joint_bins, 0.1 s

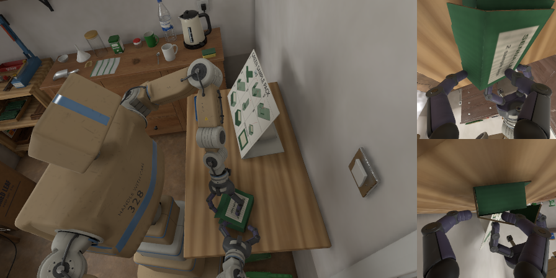R joints 62 36 -72 91 -46 14 -27, 418 -38 46, 3 84 -54, -97 16 19, 50, tips 0 -33 132, 0 33 132. L joints 114 8 -122 109 -31 2 3, 365 -8 68, 11 -44 -89, 98 -11 17, 69, tips 0 42 142, 0 -43 143. Torso joints 479. Base. Camera 481 -304 922, -21 58 -79, 98 14 -16

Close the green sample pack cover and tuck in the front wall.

131 125 126 122 125 135 125 102 128 128 128 128 128 128 127 127 127 126 128 126 127 135 128 128 128 128 128 128 128 128 128 128
